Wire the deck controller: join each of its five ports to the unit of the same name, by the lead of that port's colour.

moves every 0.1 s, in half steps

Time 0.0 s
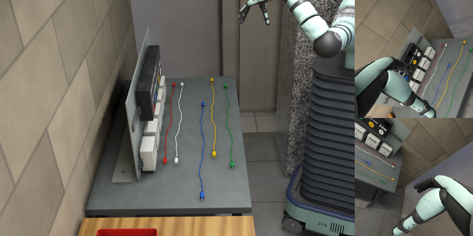C533 R625666732500600500411500546080t513490603i518589604m503590605e690591774 L566657646500600500589500454081t513510603i518411604m503411605e618658586

R502498502 L502496502
B502503502
B506510509
B511520518
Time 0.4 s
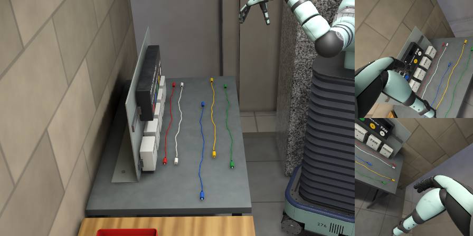C533 R623666730500600500410500544080t513490603i518589604m503590605e687591773 L566656643500600500590500456081t513510603i518411604m503411605e617658584

B517530526
B522538533
B526545540
B528551545
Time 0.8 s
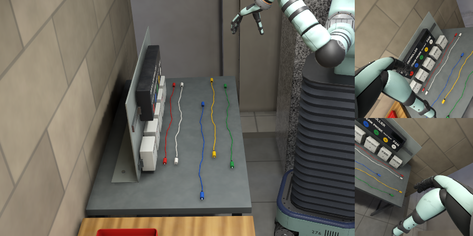C533 R602666711500600500406500534080t513490603i518589604m503590605e664590762 L555657617500600500594500466081t513510603i518411604m503411605e614658567

B530555548
R506496499 B531557549
L508496499 B531557549
B529555548
